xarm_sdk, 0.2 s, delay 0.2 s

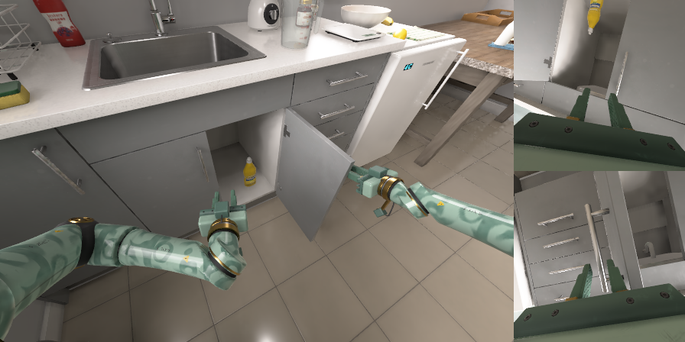R 775 -147 651, 67 64 -38, -69 72 0, 28. L 538 204 678, 88 39 -28, -42 91 -2, 34. Camera 261 24 1132, 64 20 -74, 30 -96 0
right.set_servo_cartesian([775.2, -146.7, 650.6, -179.9, 67.9, -136.3])
right.set_gripper_position(215)
left.set_servo_cartesian([537.8, 203.8, 678.4, -175.2, 73.6, -150.8])
left.set_gripper_position(260)

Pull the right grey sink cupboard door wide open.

right.set_servo_cartesian([740.0, -206.4, 677.6, -180.1, 68.0, -136.2])
left.set_servo_cartesian([537.6, 203.7, 678.5, -175.3, 73.6, -150.9])
